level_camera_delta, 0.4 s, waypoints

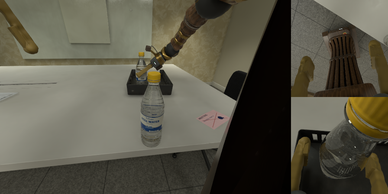R -23 179 678, -78 61 14, 19 1 98, 100. L -228 14 166, 0 100 0, 61 0 79, 100. Camera 289, 1 45 89, 100 -1 0

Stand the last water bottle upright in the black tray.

R561477467500500500500 L500499501500500500500
